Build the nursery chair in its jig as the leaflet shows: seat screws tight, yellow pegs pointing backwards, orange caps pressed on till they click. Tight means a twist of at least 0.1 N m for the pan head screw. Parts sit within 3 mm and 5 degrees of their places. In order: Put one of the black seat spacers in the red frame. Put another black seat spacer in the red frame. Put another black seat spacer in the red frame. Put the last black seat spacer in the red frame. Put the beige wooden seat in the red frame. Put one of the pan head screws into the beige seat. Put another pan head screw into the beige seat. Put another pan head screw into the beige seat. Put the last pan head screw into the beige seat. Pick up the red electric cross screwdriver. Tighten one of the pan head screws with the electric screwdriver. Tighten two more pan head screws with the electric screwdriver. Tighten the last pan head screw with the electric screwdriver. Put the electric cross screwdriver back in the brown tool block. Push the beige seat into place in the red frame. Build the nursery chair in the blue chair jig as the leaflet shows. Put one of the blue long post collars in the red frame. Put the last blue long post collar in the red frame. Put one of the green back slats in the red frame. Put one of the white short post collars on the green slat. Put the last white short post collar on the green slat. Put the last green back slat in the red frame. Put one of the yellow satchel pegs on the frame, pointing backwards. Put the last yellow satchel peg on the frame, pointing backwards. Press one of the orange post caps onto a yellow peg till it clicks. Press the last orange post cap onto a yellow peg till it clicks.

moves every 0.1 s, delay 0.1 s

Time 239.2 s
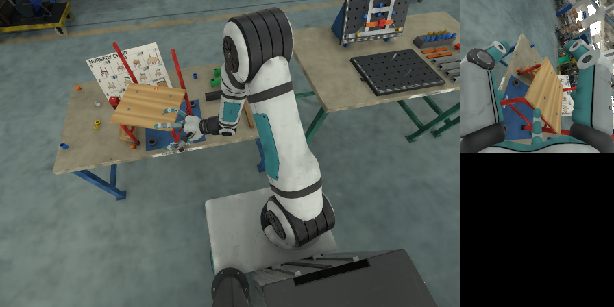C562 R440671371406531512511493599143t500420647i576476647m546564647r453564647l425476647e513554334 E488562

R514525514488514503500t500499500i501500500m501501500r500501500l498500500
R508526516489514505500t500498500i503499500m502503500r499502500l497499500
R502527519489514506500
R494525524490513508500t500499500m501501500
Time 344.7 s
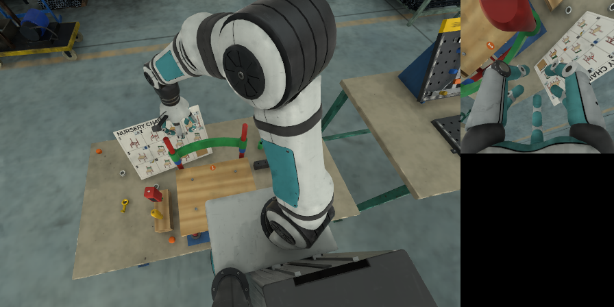C562 R452656364500600498480502598053t500465647i533490647m520528647r480528647l467489647e514535304 E488562

R483508507
R492504503
hold
hold
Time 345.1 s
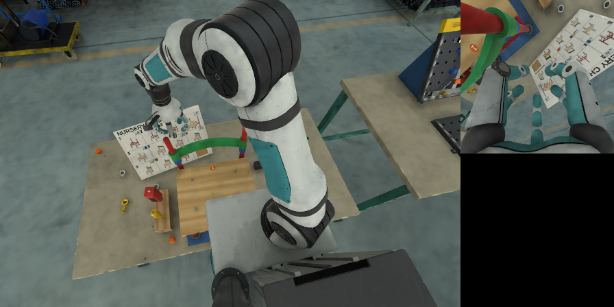C562 R446659367500600498482502598053t500465647i533490647m520528647r480528647l467489647e507539308 E488562

hold
hold
B500502500
B500508500
B500518500
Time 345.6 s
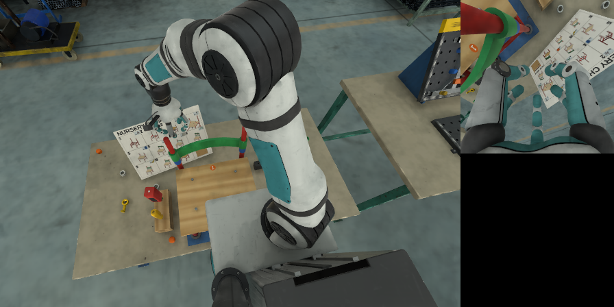C562 R445659367500600498482501598053t500465647i533490647m520528647r480528647l467489647e507539308 E488562

R499499499 B499529500
B499538499
B499545499
B499551499
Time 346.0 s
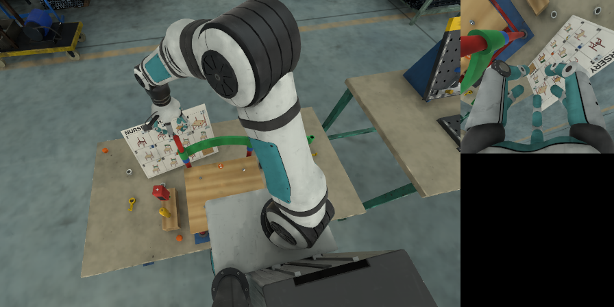C562 R445659366500600498481501598053t500465647i533490647m520528647r480528647l467489647e506540308 E488562

B499554499
B499555500
B499553500
B499550499
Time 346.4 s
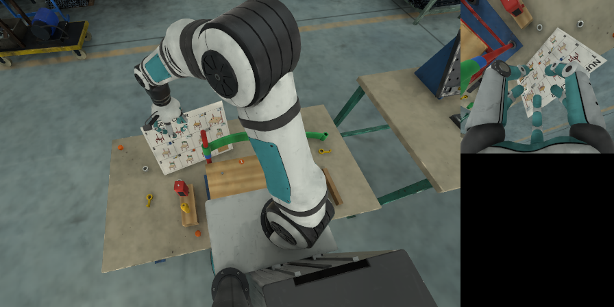C562 R445659367500600499482501598053t500465647i533490647m520528647r480528647l467489647e507539308 E488562

B500544499
B500536500
B499527500
B499517500
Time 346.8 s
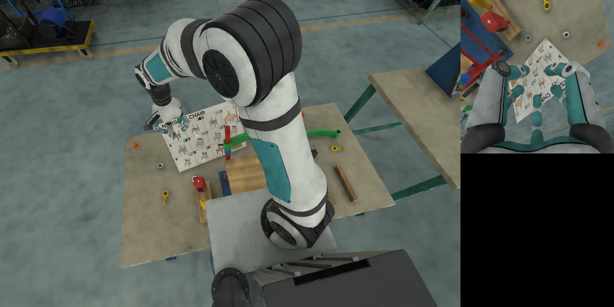C562 R446659367500600499482501598053t500465647i533490647m520528647r480528647l467489647e508539309 E488562

hold
hold
R501500500 B500500500
R495506499
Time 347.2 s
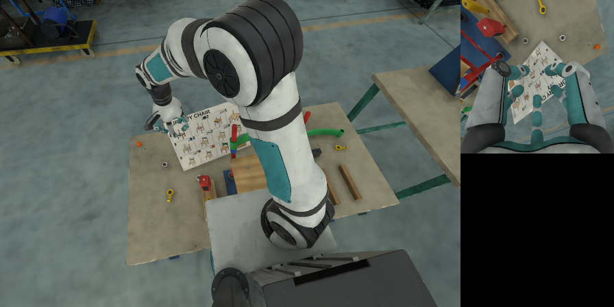C562 R446659367500600499482501598053t500465647i533490647m520528647r480528647l467489647e508539309 E488562

R488513498500501500500m500501500
R482523498500502500500
R478531499501502500500
R475537499501503500500
